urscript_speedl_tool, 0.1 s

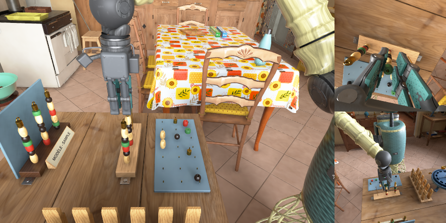R -107 283 465, 0 100 0, -3 0 100, 19. Camera 427, 2 54 84, 100 -4 0

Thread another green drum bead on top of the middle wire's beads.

speedl(in_tool([-0.003, 0.009, 0.019, 0.00, 0.00, 0.00]), a=5)
rq_move(225)
